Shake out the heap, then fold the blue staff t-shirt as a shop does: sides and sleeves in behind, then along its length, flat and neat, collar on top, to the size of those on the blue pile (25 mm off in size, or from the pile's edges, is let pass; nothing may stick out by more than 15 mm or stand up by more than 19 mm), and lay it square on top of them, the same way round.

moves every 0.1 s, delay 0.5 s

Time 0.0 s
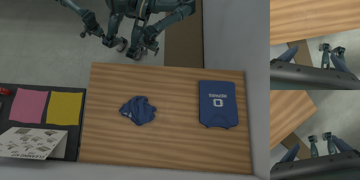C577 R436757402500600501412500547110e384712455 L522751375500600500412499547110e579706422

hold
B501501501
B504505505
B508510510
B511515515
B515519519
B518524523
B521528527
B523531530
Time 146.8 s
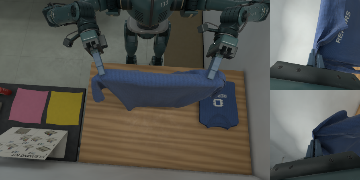C577 R476630293530521407494598520003e409664376 L564630290464521409508598519004e637657376

B502503514
B502504515
B503504515
B503504516
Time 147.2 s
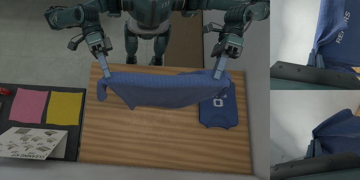C577 R481630291533521408493598520003e412664372 L569630290467521408508598520004e640657378

B503504517
B503504517
B503504517
B503504517
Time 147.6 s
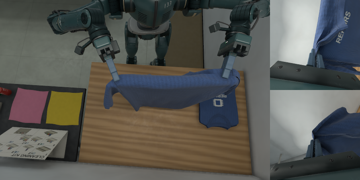C577 R488630288537521409492598519003e416664367 L576630291471521407507598520004e644657382

B503504518
B503504518
B503504517
B503504516
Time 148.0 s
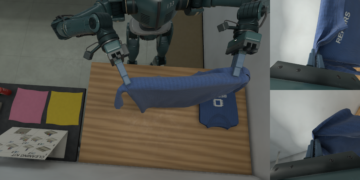C577 R498630285541521411491598519003e421664360 L585630292475521405506598520004e648657387

B503504516
B502503516
B502503515
B502503514
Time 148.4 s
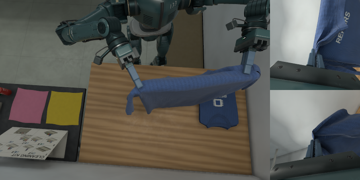C577 R507630282546521414490598518003e427664353 L594630295481521404505598521004e652657392

B502503513
B502503512
B502503510
B502502509
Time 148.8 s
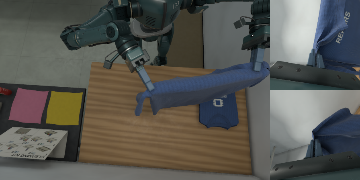C577 R515630281550521416489598518003e433664347 L602630297485521403504598521004e655657398

B502502508
B501502507
B501501505
B501501504
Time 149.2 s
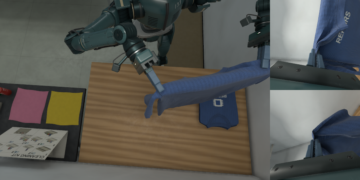C577 R524630279553521418489598517003e438664343 L610630299489521403503598521004e658657402

hold
hold
hold
hold
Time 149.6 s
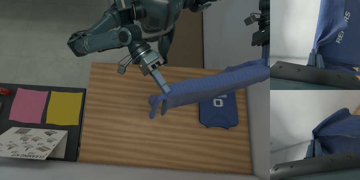C577 R529630278555521419488598517003e441664340 L614630301492521403502598521004e660657405

hold
hold
hold
hold
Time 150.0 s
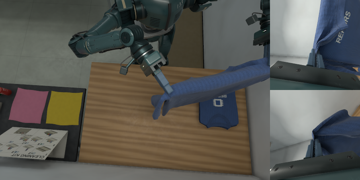C577 R530630278556521420488598517003e442664339 L615630301492521403502598521004e660657405

hold
hold
hold
hold
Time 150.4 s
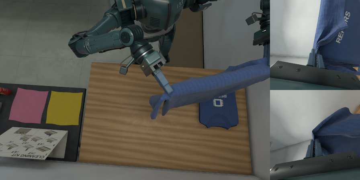C577 R530630278556521420488598517003e442664339 L615630301492521403502598521004e660657405

hold
hold
hold
hold
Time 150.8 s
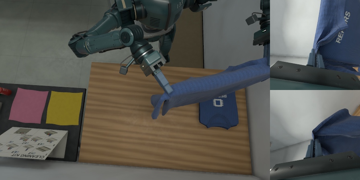C577 R530630278556521420488598517003e442664339 L615630301492521403502598521004e660657405

hold
hold
hold
hold
hold
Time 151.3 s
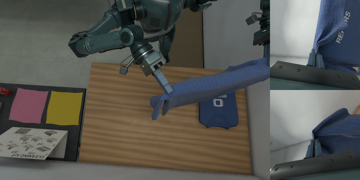C577 R530630278556521420488598517003e442664339 L615630301492521403502598521004e660657405

hold
hold
hold
hold
hold
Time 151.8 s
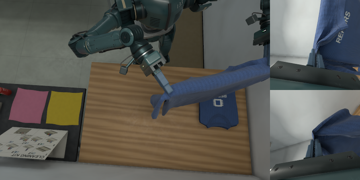C577 R530630278556521420488598517003e442664339 L615630301492521403502598521004e660657405

hold
hold
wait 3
R504501495499499500500 L500501505500499501500
R510503488498499501500 L501503510500498503500
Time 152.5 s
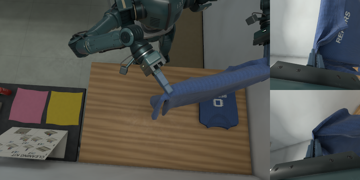C577 R530630278556521420488598517003e442664339 L615630301492521403502598521004e660657405

R517505481497498501500 L502505516501496505500
R522506478496498501500 L503506519501495506500
R523507477496498501500 L502506520501495506500
R523506477496497501500 L501507519501495506500
R524506478496497501500 L501507518501495506500
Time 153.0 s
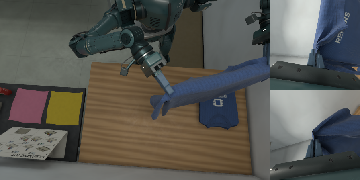C577 R531630278556520420488598517003e442664338 L615630302493521403502598521004e660657406

R525506479496498501500 L501507516502495506500
R526506481496498501500 L501507515502495507500
R527506482496497501500 L500507515501496507500
R528506482497497501500 L498507515501496506500
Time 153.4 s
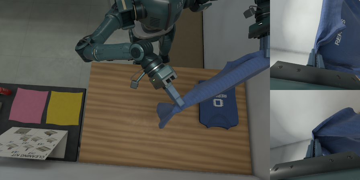C577 R540633267559518421485598511003e449665334 L616633311498522402491597522004e662658410

R528506482497498501500 L496506515501495506500
R528505483496498501500 L494506513501495506500e499495505
R529506485496498501500 L493507512502495506500
R530507487496498501500 L493508510502496506500
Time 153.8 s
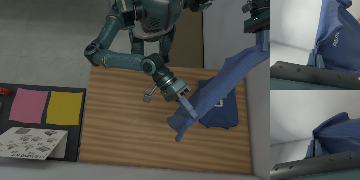C577 R552636258562514423483598505003e459666330 L616637318503524403480595523004e664660414

R530508488496498501500 L493509509501496506500
R532509489497497501500 L493509507501496505500
R535509490497497501500 L492510506501496505500
R537510490497498500500 L492511505501496506500
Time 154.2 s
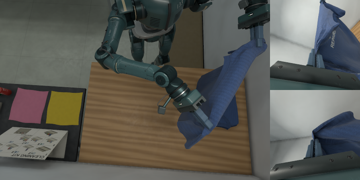C577 R564638250565512425482598500003e470667326 L615639324508526404470593523004e664659416

R539512491496499501500 L492513505501496506500
R537514492496498501500 L491514505501496505500
R533514493497498501500 L491515504501496505500
R526515494497498501500 L490516503501496506500
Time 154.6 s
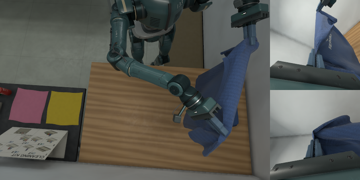C577 R576642246567510427480598495003e483668325 L612643327511529405462590523004e664658416

R519517496497499501500 L489518503502496506500
R508521497498499503500 L487522503504498507500
R498524498499500505500 L486525502506501509500e500501496
R490528499499501506500 L485530502507503511500e502505498
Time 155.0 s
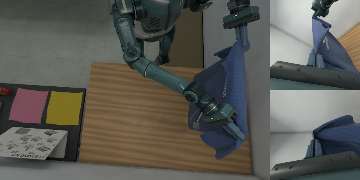C577 R594648241570507429479597489003e501669327 L608649329515531406452585521004e663657414

R485533500499502508500 L484534503508504512500
R481533500500502508500 L482534503508504512500
R479531499500501508500 L480531503508504511500
R477528500500501507500 L478528504509504508500
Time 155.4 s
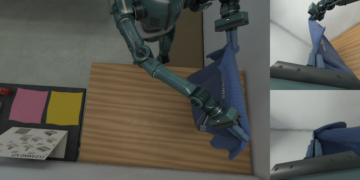C577 R601655240571507430477596485003e511672329 L604657330516536408444580521004e661656410

R476527500500502507500 L477526504509503506500
R475524500500502507500 L475525504509502506500
R473523500500501507500 L473524504508501506500e489494480
R471523500500501506500 L471523504508502506500
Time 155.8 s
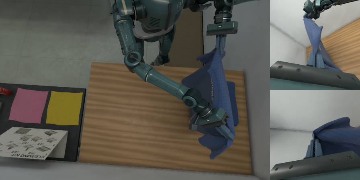C577 R596668240569513429467593485003e501677325 L597671331506547412433567532004e662659408

R469523500500502506500 L470522504509502506500
R469522500500502507500 L470522504509502505500
R470521500500501507500 L469522505508502505500
R469522500500501507500 L469522505509502506500
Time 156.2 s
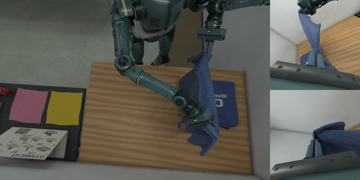C577 R585681241566521428456589486003e489681323 L586684332496559420427554543004e660660401

R469522500499502507500 L470522505509502506500
R471522500499502506500 L471522504508501504500e482500478
R472522500500501505500 L472522504508501503500
R472523500501501505500 L472522505508501502500
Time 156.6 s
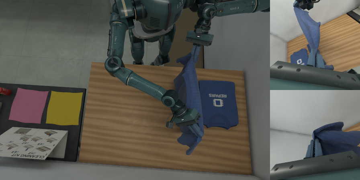C577 R572690242563527427448584486003e477684322 L573693333490568427424543550004e653658391

R472523500501501505500 L473523505507500502500
R472522500500501505500e478501507 L473523505507500502500
R472522500500500505500e480501507 L473523505508501502500
R472522500500500505500e480503508 L473523505508501501500
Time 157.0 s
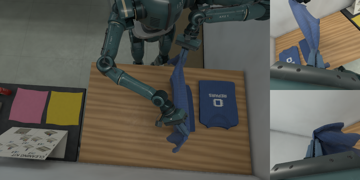C577 R560700242560533427440579486003e467687324 L561703335485575436422531555004e645659380

R471522500500501505500 L473523505508500501500
R471522500500501504500 L472522505508500502500
R472522500500501504500 L474522505507501502500
R478518500500501504500 L478518505506501501500
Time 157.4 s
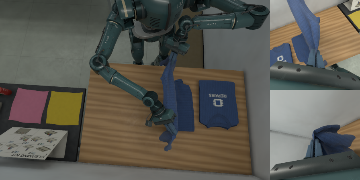C577 R549710243557537427435575487003e457689326 L549713336483581443421524557004e635661370

R484512499500501503500 L484512505505501501500
R491506499 L491507504
hold
hold
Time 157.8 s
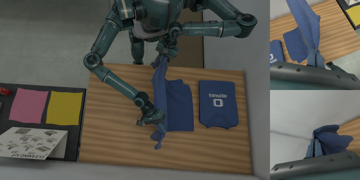C577 R537720244555542427430570488003e449691330 L538723337482586452421516559004e624665362

hold
hold
hold
hold
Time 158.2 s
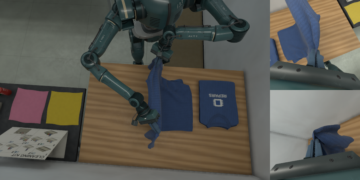C577 R532724245553544428428568488003e445692332 L533727338481588456421513560004e617669359

hold
hold
hold
hold
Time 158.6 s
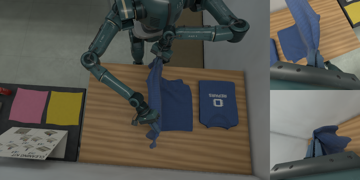C577 R532724245553544428428568488003e445692332 L533727338481588456421513560004e617669359

hold
hold
hold
hold
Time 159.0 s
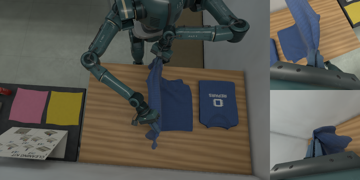C577 R532724245553544428428568488003e445692332 L533727338481588456421513560004e617669359

hold
hold
hold
hold
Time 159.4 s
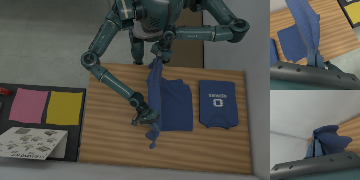C577 R532724245553544428428568488003e445692332 L533727338481588456421513560004e617669359

hold
hold
hold
hold
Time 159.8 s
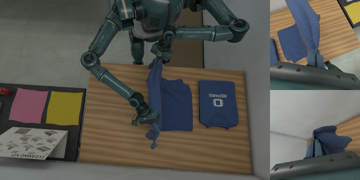C577 R532724245553544428428568488003e445692332 L533727338481588456421513560004e617669359

hold
hold
hold
hold
hold
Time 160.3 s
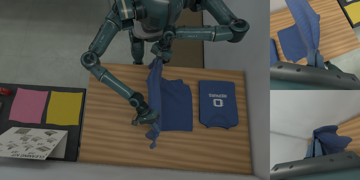C577 R532724245553544428428568488003e445692332 L533727338481588456421513560004e617669359

hold
hold
hold
hold
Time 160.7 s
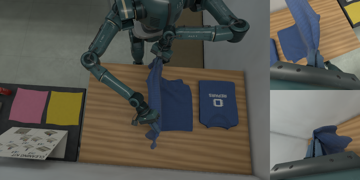C577 R532724245553544428428568488003e445692332 L533727338481588456421513560004e617669359

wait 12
L500500502
R500499498 L501500502 B500499500
R501499498 L502500502 B499498500
R502499498 L503500501 B499497500
R502498498 L504500502 B498496500
R504498498 L505500502 B498495500
R505499498 L506500502 B498494500
R506499497 L507500501 B498494500
R507499497 L508500501 B497493500
R508499498 L509500502 B497492500
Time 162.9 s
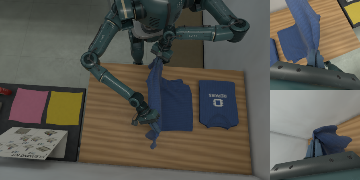C577 R532724245553544428428568488003e445692332 L533727338481588456421513560004e618669359

R508499498 L509500502e509497505 B497491500
R509499497 L510501501 B496490500
R511498497 L511500500 B496489500
R511498497 L512500501 B496489500
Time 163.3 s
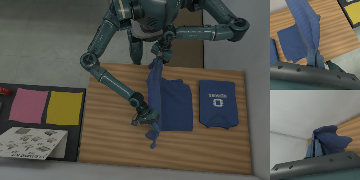C577 R532724245553544428428568488003e444692331 L533727338481588456421513560004e618669360

R512498497 L513500501 B496488500
R513499497 L514500501 B495487500
R513498497 L514500501 B495487500
R513499497 L514500501 B495487499
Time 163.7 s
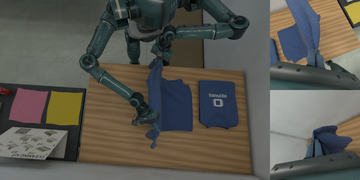C577 R532725245553544428428568488003e443693330 L533727338481588456421513560004e618668363

R515499497 L515500501 B495486499
R515499496 L516501501 B494485500
R514499497 L516501500 B494485500
R515499497 L517500501 B494485500
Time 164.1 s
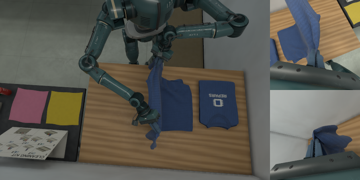C577 R532724245553544428428568488003e443694328 L533727338481588456421513560004e618669366

R516499497 L517500501 B495484500
R516499497 L517500500 B495484500
R516499496 L517500500 B494484500
R516499496 L518500501 B494484500
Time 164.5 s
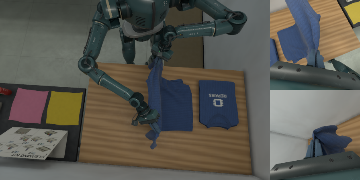C577 R532724244553544428428568488003e442694327 L533727338481588456421513560004e618670370

R516498498 L518500501e512499514 B494484500
R516498497 L518501500 B494484500
R516499496 L517501500 B494484500
R516498496 L517500501501500499500 B494484500
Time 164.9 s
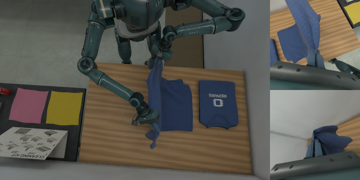C577 R532724244553544427428568488003e441695326 L533727338480588456421512560004e617672375

R516499497 L517500501 B494485500
R515499497 L517500500 B494485500
R515499497 L517500500 B494485500
R515499496 L517500500 B495485500
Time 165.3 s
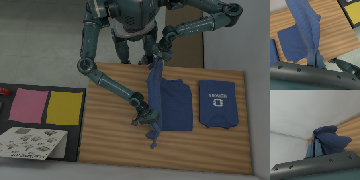C577 R532724244553544428428568488003e440695326 L533727338480588456421512560004e616672382

R514498496 L516501500 B495485500
R514499497 L515501500 B495486499
R514499497 L515500501 B495487499
R513499497 L515500501 B495487500
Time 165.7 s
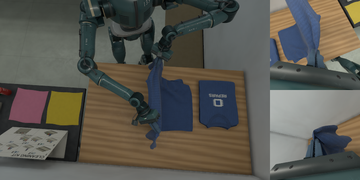C577 R532724245553544427428568488003e441695326 L533727338481588456421513560004e613673388

R512499497 L514500500 B495487500
R511499497 L513500500 B495488500
R510499497 L512500501 B496489500
R510499497 L512500501 B496490500
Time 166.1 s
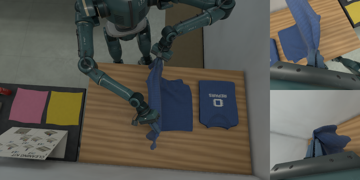C577 R532724244553544427428568488003e441695327 L533727338481588456421513560004e611675394

R509499497 L511500500 B497491500
R508498497 L509500501 B497491500
R507498497 L509500501 B497492500
R506499497 L508500501 B497493500
